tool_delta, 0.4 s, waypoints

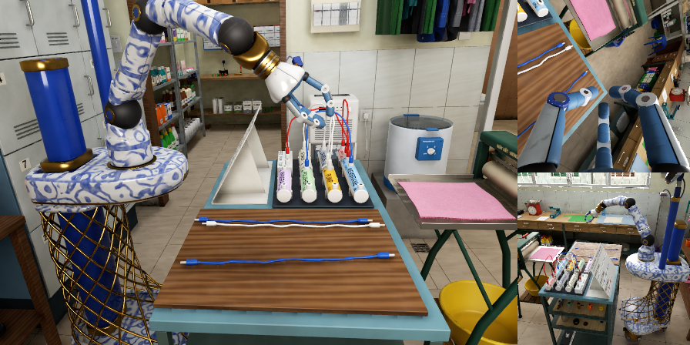R 133 181 768, 72 69 -6, 28 -37 -89, 20, tips 0 -18 147, 16 9 147, -16 9 146. Base. Camera 1345, -1 37 93, 100 4 0

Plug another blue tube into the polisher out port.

R500500500500500500501t500500500i500501500m500501500 B502480500
